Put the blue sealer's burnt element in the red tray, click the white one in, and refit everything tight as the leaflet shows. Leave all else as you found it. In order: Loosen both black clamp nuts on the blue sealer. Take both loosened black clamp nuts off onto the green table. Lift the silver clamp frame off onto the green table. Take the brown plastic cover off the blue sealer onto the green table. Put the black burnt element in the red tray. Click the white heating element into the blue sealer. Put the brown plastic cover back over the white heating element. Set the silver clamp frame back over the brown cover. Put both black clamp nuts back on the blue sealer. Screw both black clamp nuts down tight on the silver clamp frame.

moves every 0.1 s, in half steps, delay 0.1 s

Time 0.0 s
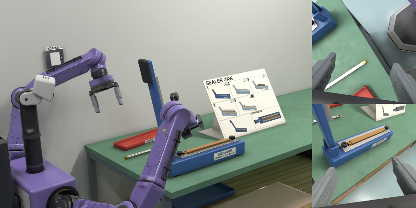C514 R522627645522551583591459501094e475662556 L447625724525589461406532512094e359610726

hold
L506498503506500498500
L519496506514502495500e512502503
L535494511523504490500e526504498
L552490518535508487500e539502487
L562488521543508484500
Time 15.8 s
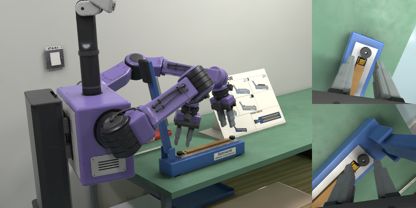C514 R517657689481598504402481496034e525576608 L571652731516599502572490432034e479585730

R494522502484508475500 L520542498495488531500
R496520500488506481500 L514546499498492520500
R498520500493504489500 L506544500499496510500
R498522500 L502536502500498504500
R498522500498500498500 L500528502
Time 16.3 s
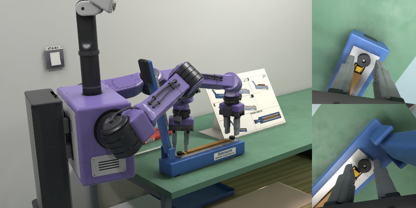C514 R516662690493600496400493502034e519575614 L574661730500600500577500436034e491597716

L500518500
hold
R500502500 L500502500
hold
hold
R500500500500500500479 L500500500500500500479
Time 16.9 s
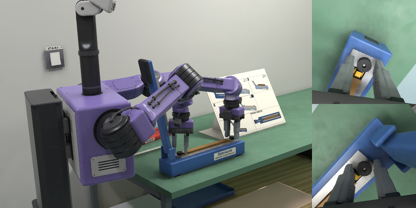C514 R516664690494600495400494501034e519576615 L574664730500600500577500436034e491599716

hold
hold
hold
R502500500502492500500 L500500500500492500500
R500502500504452502500 L500502500500452500500
R500502498506406503500 L500502500500408500500
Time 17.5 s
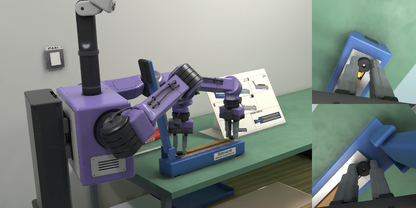C514 R516664690494600496400494499023e520576615 L574664730500600500579500438023e491598716

R500504498508374505500 L500502500500374502500
R500504498509362507500 L500502502500362502500
R500504498507360507500e510512497 L500502502500358502500
R500504498507358507500 L500502502500358502500
R500504500507358507500 L500502502500356502500e502500496
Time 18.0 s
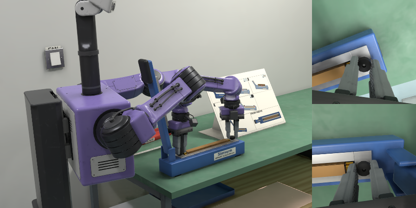C514 R516664690494600496442494418023e522579614 L574664730500600500596500527022e492597714

R500504500509358507500 L500502500500356502500
R500504500509358507500 L500502500500356502500
R500504500509356507500 L498502500500358502500
R500502500509356507500 L498502500500358502500
R500502500511358507500 L498502500500358500500
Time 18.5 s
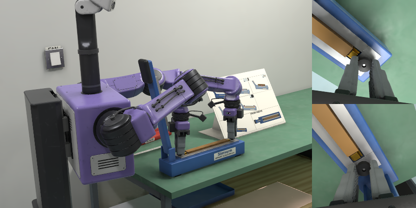C514 R516664690494600495534498406023e523581613 L574664730500600500532500595022e492596714

R500502500511358507500 L498502500500358500500
R500502500511358507500 L498502500500358500500
R500502500509358507500e502506496 L498502500498358500500
R500502500509358507500 L498502500498358500500
R500502500509358509500 L500502500498356502500
